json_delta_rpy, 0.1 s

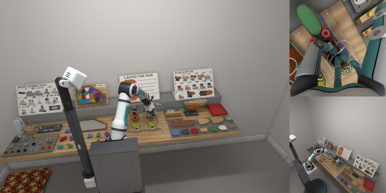R 617 -298 111, 30 -29 -91, -95 -11 -28, 13, tips 0 -15 133, 110 -36 131, 8 12 132, -9 12 132, -111 -36 131. Base. Camera -838 -131 1203, 85 -6 -53, -10 -99 -5

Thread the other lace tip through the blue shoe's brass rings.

{"arm": {"position": {"x": 0.0, "y": 0.2, "z": 6.0}, "rotation": {"roll": 0.7, "pitch": 0.1, "yaw": 0.5}, "grip": 0.09}}
